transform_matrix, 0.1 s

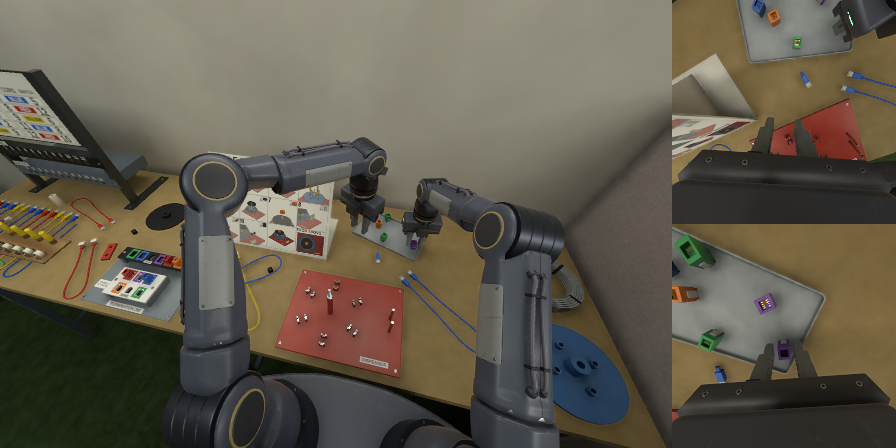R 625 -122 33, -1 0 -100, 12 -99 0, 28. L 536 60 167, 0 0 -100, -51 -86 0, 28. Base. Camera 52 18 692, 66 15 -73, 22 -97 0
right matrix: 0.992 0.123 -0.006 0.625 0.123 -0.992 0.001 -0.122 -0.005 -0.002 -1.000 0.033; gripper: 0.028
left matrix: 0.859 -0.513 -0.001 0.536 -0.513 -0.859 -0.003 0.060 0.001 0.003 -1.000 0.167; gripper: 0.028
base: 0.000 0.000 0.000

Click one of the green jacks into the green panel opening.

right matrix: 0.992 0.123 -0.005 0.625 0.123 -0.992 0.002 -0.122 -0.005 -0.002 -1.000 0.033; gripper: 0.000
left matrix: 0.859 -0.513 -0.001 0.536 -0.513 -0.859 -0.004 0.060 0.002 0.004 -1.000 0.167
